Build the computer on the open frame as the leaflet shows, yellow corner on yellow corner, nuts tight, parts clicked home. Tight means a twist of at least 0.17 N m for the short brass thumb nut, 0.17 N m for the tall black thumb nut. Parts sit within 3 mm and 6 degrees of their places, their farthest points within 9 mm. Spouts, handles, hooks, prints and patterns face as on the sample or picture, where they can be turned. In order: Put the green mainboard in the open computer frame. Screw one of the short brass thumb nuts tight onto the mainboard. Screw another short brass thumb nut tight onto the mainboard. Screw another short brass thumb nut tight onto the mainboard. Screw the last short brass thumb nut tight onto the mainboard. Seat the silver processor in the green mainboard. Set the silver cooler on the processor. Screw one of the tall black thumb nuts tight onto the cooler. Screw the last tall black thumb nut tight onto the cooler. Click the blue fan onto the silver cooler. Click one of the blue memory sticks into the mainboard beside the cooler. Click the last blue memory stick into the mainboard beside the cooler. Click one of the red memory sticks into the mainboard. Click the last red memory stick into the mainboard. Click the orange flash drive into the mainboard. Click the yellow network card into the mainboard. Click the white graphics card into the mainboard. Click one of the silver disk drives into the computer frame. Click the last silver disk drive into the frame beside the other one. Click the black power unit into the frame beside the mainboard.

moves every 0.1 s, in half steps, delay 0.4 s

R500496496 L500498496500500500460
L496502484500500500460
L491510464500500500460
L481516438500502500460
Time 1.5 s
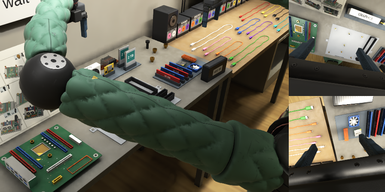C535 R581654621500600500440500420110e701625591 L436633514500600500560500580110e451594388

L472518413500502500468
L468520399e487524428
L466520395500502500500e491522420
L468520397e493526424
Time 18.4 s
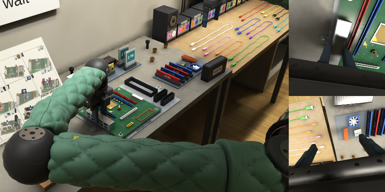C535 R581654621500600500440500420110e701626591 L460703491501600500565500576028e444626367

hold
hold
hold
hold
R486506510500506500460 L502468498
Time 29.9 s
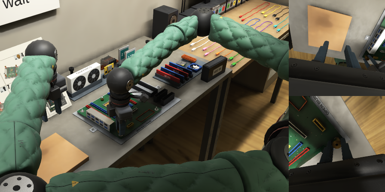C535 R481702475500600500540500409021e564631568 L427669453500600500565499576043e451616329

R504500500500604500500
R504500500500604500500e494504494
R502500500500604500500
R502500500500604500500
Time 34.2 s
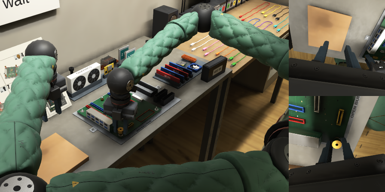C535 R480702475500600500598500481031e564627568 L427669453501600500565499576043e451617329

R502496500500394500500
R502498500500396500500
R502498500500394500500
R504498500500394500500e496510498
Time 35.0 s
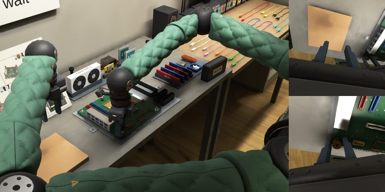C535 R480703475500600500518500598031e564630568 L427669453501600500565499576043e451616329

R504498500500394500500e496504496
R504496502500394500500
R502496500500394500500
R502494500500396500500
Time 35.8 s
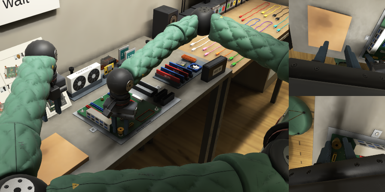C535 R480703475500600500403500524031e564630568 L427669453501600500565499576043e451617329

R504498500500394500500
R502496500500394500500e494508496
R502496500500394500500
R502496500500396500500
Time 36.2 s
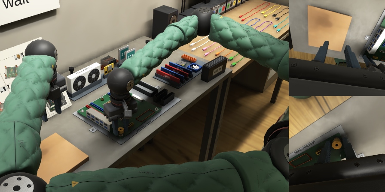C535 R481703475500600500416500446031e564631568 L427669453501600500565500576043e451616329

R504498500500394502500
R502496500500402502500e496504496
R502498500500418500469
R502496500500464500500
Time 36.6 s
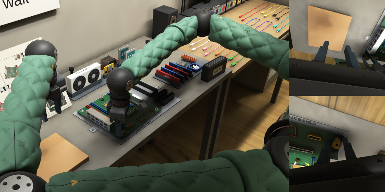C535 R480702475500600500491500400031e564632568 L427669453501600500565500576043e451616329

R502496500500524500500
R504498500500570500500
R504498500500592500500
R504498500500604500500
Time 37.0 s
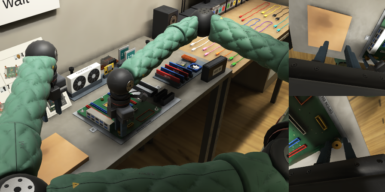C535 R481703475500600500559500419031e564632568 L427669453501600500565499576043e451618329

R504498500500608500500e494504496
R504498500500604500500
R504498500500604500500
R504498500500604500500e494506496
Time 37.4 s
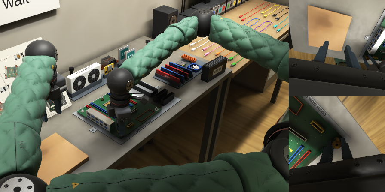C535 R480703475500600500522500402021e564632568 L427669453501600500565499576043e451617329

R504498498498606500500
R504498498498606500500e494502494
R504498498498606500500
R502498498498608500500
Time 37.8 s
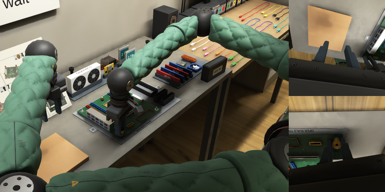C535 R480703475499600500444500417021e564632568 L427669453501600500565500576043e451616329

R502498498498606500500
R502498498498606500500
R502498498498606500500
R502498498498606500500e494506496
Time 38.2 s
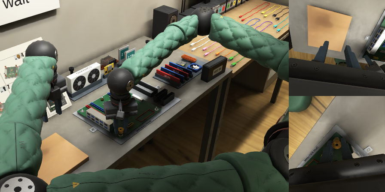C535 R481703475500600500402500483021e564630568 L427669453501600500565499576043e451618329

R502498498498608500500
R502498498498608500500
R500498498498606500500e494508496
R500498500498606500500
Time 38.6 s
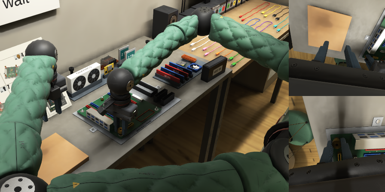C535 R481703475500600500419500559021e564631568 L427669453500600500565499576043e451617329

R500498500498606502500
R500498500500608502500e496502496
R500498500500608500500
R500498500500606500500
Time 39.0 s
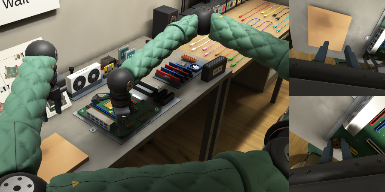C535 R481703475500600500488500599021e564629568 L427669453501600500565500576043e451616329

R500498500500604502500
R502498502500606502500
R502498502500608500500e494502496
R502498502500600500500
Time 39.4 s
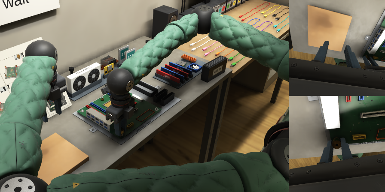C535 R481703475500600500555500583021e564629568 L427669453501600500565499576043e451617329

R502498502500590500500
R502498502500566500500
R502498502500536500500
hold
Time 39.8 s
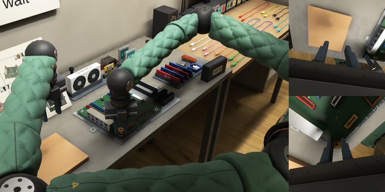C535 R481703474500600500600500509021e564628568 L427669453501600500565499576043e451617329

hold
R502498502500470500510
R502498502500438500500
R504498500500416502500e494508496
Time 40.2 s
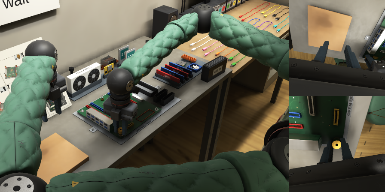C535 R481703474500600500592500460021e564628568 L427669453501600500565500576043e451617329

R504496500500402502500
R504496500500394500500
R502498500500394500500
R502496500500394502500
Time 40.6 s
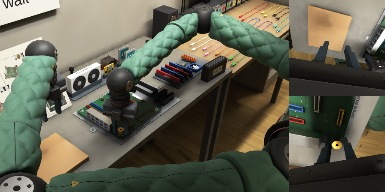C535 R480703475500600500598500481031e564628568 L427669453501600500565499576043e451617329

R502496500500394502500
R502498500500396500500e494508496
R504498500500394500500
R504496500500394502500
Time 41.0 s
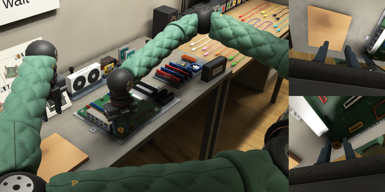C535 R481703475500600500583500555031e564629568 L427669453501600500565500576043e451616329

R502498500500394502500
R502498500500394500500
R502498500500394500500e492508494
R502496500500396500500
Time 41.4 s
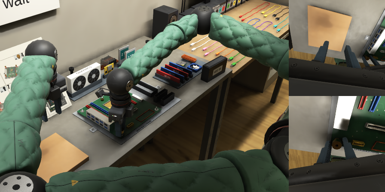C535 R481703475500600500518500598031e564629568 L427669453501600500565500576043e451616329

R504496500500394502500
R504498500500392502500
R502496500500396500500
R502496500500396500500
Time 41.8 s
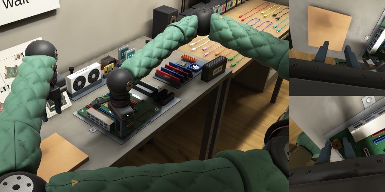C535 R480703475500600500441501581031e564630568 L427669453501600500565500576043e451616329

R504498500500396500500e494502494
R504498500500394502500
R502496500500396502500
R502494500500392500500
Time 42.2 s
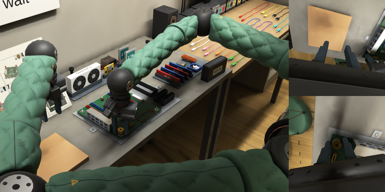C535 R480703475500600500401500513031e564631568 L427669453501600500565500576043e451616329

R504498500502392500500
R502498500500396500500e494506496
R502498500500394500500
R502496500500396502500
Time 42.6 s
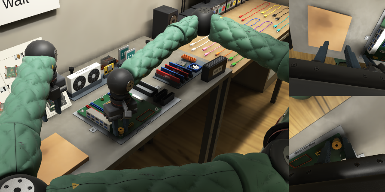C535 R480703475500600500421499438031e564631568 L427669453501600500565499576043e451617329

R504498500500394500500
R504498502500402500500
R502496500500420502469e494506496
R502496500500464502500
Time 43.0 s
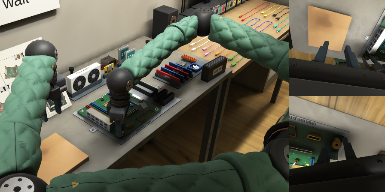C535 R480703475500600500481500402031e564631568 L427669453500600500565499576043e451617329

R502496500500524500500
R504500500500570498500
R504500500500594500500
R504500500500604500500e494504494
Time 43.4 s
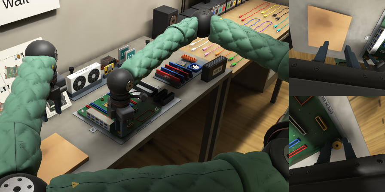C535 R481703475500600500559500419031e564632569 L427669453501600500565500576043e451617329

R504500500500608500500
R504500500500608500500
R502500500498608500500
R502500500498606500500
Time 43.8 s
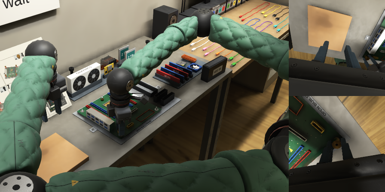C535 R480703475500600500522500403022e564632568 L427669453501600500565499576043e451616329

R502500500498606500500e494504496
R502500500498608500500
R502500500498608500500
R502500500498608500500
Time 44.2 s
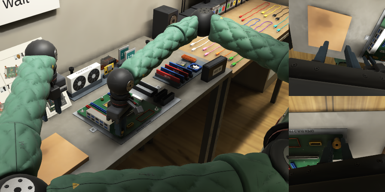C535 R481703475500600500444500417021e564632568 L427669453500600500565499576043e451618329

R502500500500608500500
R502500500500606500500e494506496
R502500500500608500500
R502500500500606500500e494506496
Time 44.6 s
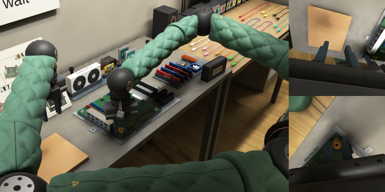C535 R481703475500600500402500483021e564631568 L427669453501600500565500576043e451617329

R502500500500606500500
R502500500500606500500e496504496
R502500500500606500500
R502500500500608500500
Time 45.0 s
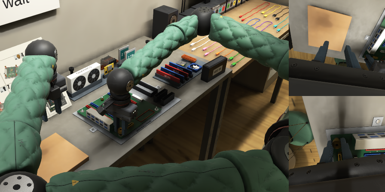C535 R481703475500600500420500560021e564631568 L427669453500600500565500576043e451616329

R502500500500606500500
R502500500500608500500e494500496
R502500500500606500500
R502500500500606500500
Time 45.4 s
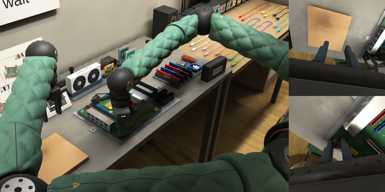C535 R481703475500600500487500599021e564630568 L427669453501600500565499576043e451618329

R502500500500606500500
R502500500500608500500
R502500500500606500500
R502500500500602500500e494504496
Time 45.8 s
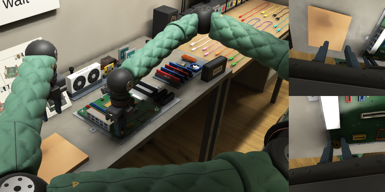C535 R481703475500600500563500578021e564629568 L427669453500600500565500576043e451617329

R502500500500588500500
R502500500500568500500
R502500500500534500500
hold
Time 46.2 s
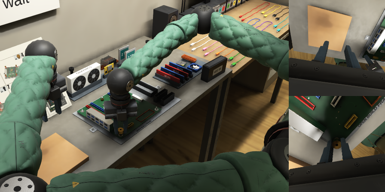C535 R481703475500600500598500518021e564629568 L427669453501600500565500576043e451617329

hold
R502498500500500500500
hold
hold
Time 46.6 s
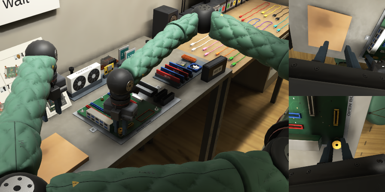C535 R481703475500600500591500460021e564628568 L427669453501600500565500576043e451617329

hold
R504498500500500500500
hold
hold
hold
R504496500500500500500
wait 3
R504498500500494500510
R502498500500468500500
R502500500500440500500
R502500500500418500500
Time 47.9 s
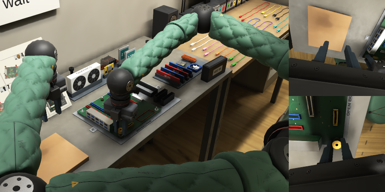C535 R481703475500600500591500458021e564628568 L427669453501600500565499576043e451617329

R502498500500402502500
R502496500500396502500
R504496500500394500500e494510496
R504498500500396500500
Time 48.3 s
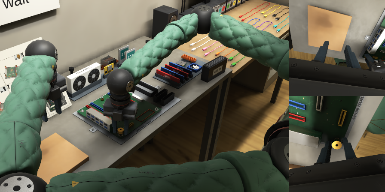C535 R481703475500600500599500489031e564629568 L427669453500600500565500576043e451617329

R502498500500394500500
R502498500500392500500e494510496
R502496500500394502500
R502496500500394502500
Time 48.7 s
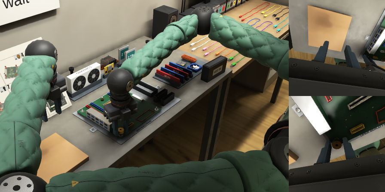C535 R481703475500600500584500555031e564630568 L427669453501600500565500576043e451616329

R504498500500396500500
R504498500500394500500
R502498500500392500500e494508496
R502496502500392500500
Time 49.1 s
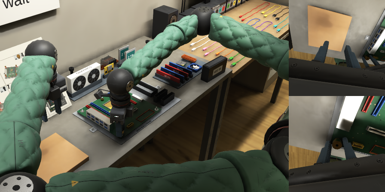C535 R480703475500600500508500600031e564630568 L427669453501600500565499576043e451616329

R504496500500394502500
R504498500500394502500
R502498500500396500500
R502498500500394500500e494502494
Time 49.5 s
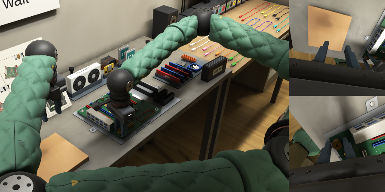C535 R480703475500600500433500575031e564631568 L427669453501600500565500576043e451616329

R502496500500394500500
R502494500500396500500
R504494500500394500500
R504500500500392500500
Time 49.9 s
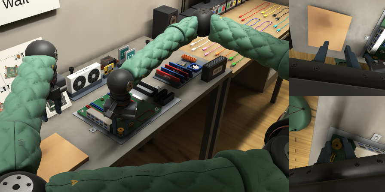C535 R481703475500600500400500503031e564632568 L427669453500600500565500576043e451616329

R502498500500394502500e494506496
R502498500500394502500
R504496500500392500500
R504500500500392500500
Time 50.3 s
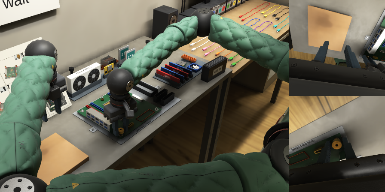C535 R481703475500600500428500431031e564632568 L427669453500600500565499576043e451617329

R502496502500394500500
R502496500500404500500
R502496500500418502469e494502494
R502496500500466502500 Le496504510
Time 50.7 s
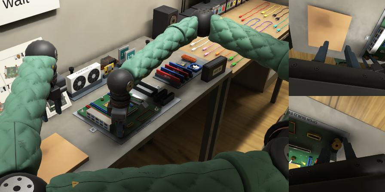C535 R481703475500600500501500400031e564632568 L427669453501600500565500576043e451617329

R502496500500524500500e494504496
R504496500500568500500
R502496500500594500500
R502496500500604500500
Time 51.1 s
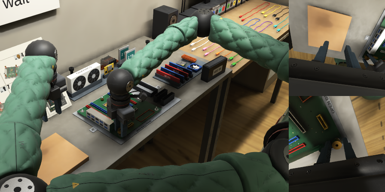C535 R481704475500600499561500421031e564632568 L427669453501600500565499576043e451617329

R502496500500606500500
R502496500500606500500
R502496500500608500500
R502496500500606500500e494504496
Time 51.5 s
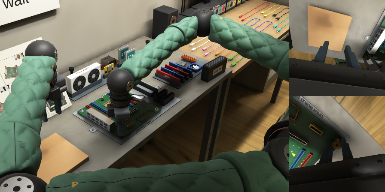C535 R481703475500600500511500401022e564632568 L427669453501600500565500576043e451617329

R502496500500606500500
R502496500500606500500e494502494
R502496500500604500500
R502496500500608500500
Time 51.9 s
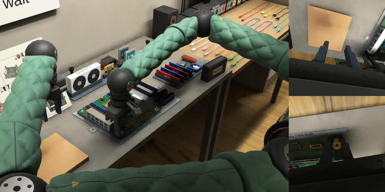C535 R481703475500600500436500423022e564632568 L427669453501600500565500576043e451617329

R502496500500606500500
R502496500498606500500e494504496
R502496500498604500500
R502496500500606500500
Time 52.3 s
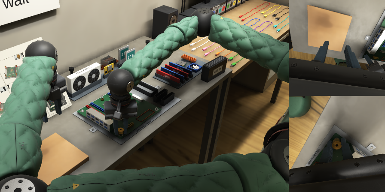C535 R481703475500600500400500493022e564632568 L427669453501600500565499576043e451618329

R502498500500608500500
R502498500500604500500e494506496
R502498500498604500500
R502498500498606500500e494502494
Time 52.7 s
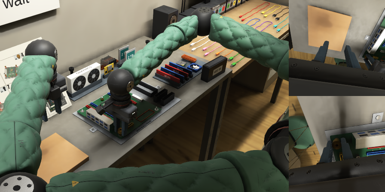C535 R481703475500600500426500568022e564631568 L427669453500600500565500576043e451616329

R502498500498606500500
R502498500500604500500
R502498500500604500500
R502498500498604500500
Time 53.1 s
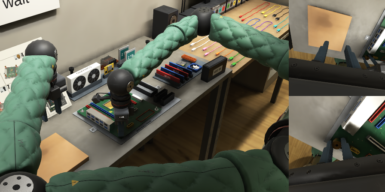C535 R481703475500600500498500600022e564631568 L427669453501600500565500576043e451616329

R502498500498606500500
R502498500500608500500
R502498500500608500500e494498496
R502498500500602500500
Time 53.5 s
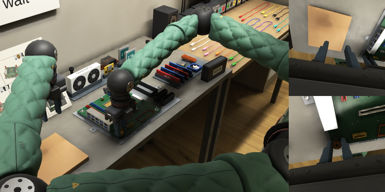C535 R481704475500600500570500571022e564630568 L427669453501600500565499576043e451617329

R502498500500590500500
R502498500500568500500
R502498500500534500500
hold
